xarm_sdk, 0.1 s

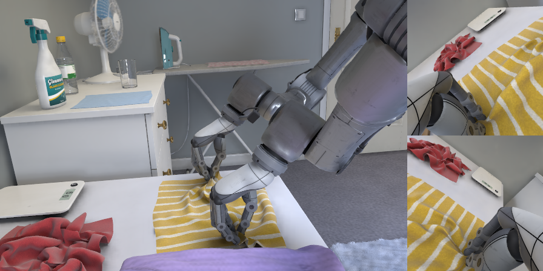R 636 -138 228, 2 1 -100, 100 -4 2, 0, tips 18 45 133, 26 56 136, 9 57 136, -11 52 132. L 607 101 209, 0 0 -100, -100 -1 0, 0, tips 17 -39 134, 25 -54 135, 6 -54 135, -11 -51 132. Base. Camera 677 683 581, -4 -96 -29, -100 6 -6
right.set_servo_cartesian([635.9, -137.9, 228.5, 178.8, -0.9, 87.8])
right.set_gripper_position(0)
right.move_thumb(17.8, 45.3, 133.0)
right.move_index(26.3, 56.4, 136.2)
right.move_middle(9.3, 56.7, 136.3)
right.move_ring(-11.0, 51.7, 131.8)
left.set_servo_cartesian([607.0, 101.4, 208.6, -179.8, -0.2, -89.6])
left.set_gripper_position(0)
left.move_thumb(16.7, -39.3, 133.7)
left.move_index(25.2, -53.7, 135.4)
left.move_middle(6.5, -53.6, 134.7)
left.move_ring(-11.4, -51.2, 131.5)
base.move(0.0, 0.0, 0.0)

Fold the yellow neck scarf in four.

right.set_servo_cartesian([636.0, -137.9, 228.4, 178.8, -0.9, 87.8])
right.move_thumb(22.8, 82.6, 111.9)
right.move_index(18.7, 30.8, 123.2)
right.move_middle(5.5, 42.3, 128.9)
right.move_ring(-11.0, 52.2, 131.8)
left.set_servo_cartesian([606.2, 101.4, 206.2, -179.8, -0.1, -89.6])
left.move_thumb(21.8, -78.7, 112.7)
left.move_index(19.2, -30.7, 123.4)
left.move_middle(5.5, -43.6, 128.6)
left.move_ring(-11.5, -51.1, 131.5)
